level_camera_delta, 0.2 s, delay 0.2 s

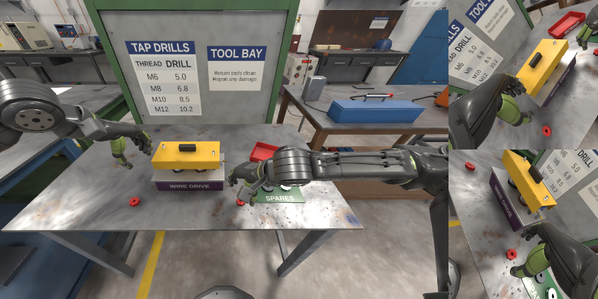R 58 410 280, -1 100 1, -58 -1 82, 74, tips 15 2 125, 23 91 126, 6 91 125, -10 40 66, -21 39 60. L -245 296 316, 1 100 1, -42 1 -91, 48, tips 15 -16 124, 21 -77 125, 4 -80 125, -13 -81 122, -27 -84 109. Base. Head 0 40. Camera 1319, 0 64 77, 100 0 0

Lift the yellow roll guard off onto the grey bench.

R500500500500500500480t500513500i501489500m500488500r500500500l500500500 L576488549499475500485t500493500i500507500m500508500r500510500l500511500 B500500500
